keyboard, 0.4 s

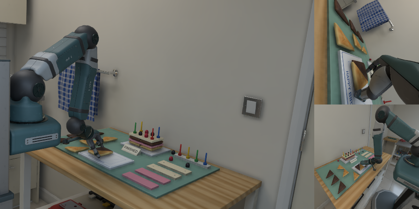R -216 522 1445, 43 87 24, 4 -29 96, 41, tips 15 9 124, 15 85 125, 6 44 74. Base. Camera 572, 2 19 98, 100 -10 0

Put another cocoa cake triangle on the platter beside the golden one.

> r18
